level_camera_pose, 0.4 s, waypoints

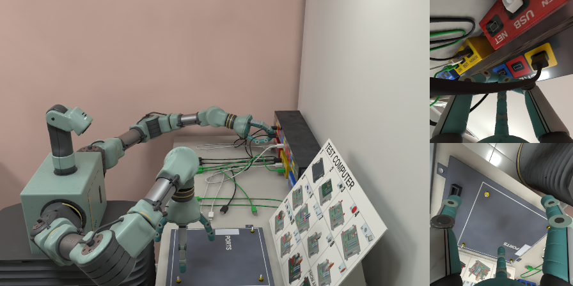R -81 722 960, 0 100 0, -2 0 100, 142, tips 0 -82 147, 71 41 147, -71 41 147. L 217 699 1645, 92 19 -33, 35 -4 94, 1, tips 0 1 144, 11 -7 144, -11 -5 144. Base. Camera 805, 0 41 91, 100 0 0
R480680490500600500498500600142t500500500i500500500m500500500 L554675661592519467535496594001t500500500i500500500m500500500 B500500500

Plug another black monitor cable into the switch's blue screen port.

L554674661592519467535496594000t500488492i484509490m519507488
